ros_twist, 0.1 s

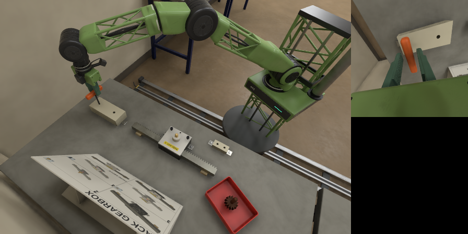R 1063 -320 123, -1 0 -100, -42 91 0, 34. Base. Camera 1104 367 763, -35 -48 -81, -84 55 4

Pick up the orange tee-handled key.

twist: {linear: {x: 0.016, y: 0.009, z: -0.106}, angular: {x: 0.00, y: 0.00, z: 0.00}}
gripper: {position: 0.034}
cmd_vel: {linear: {x: 0.000, y: 0.000}, angular: {z: 0.00}}
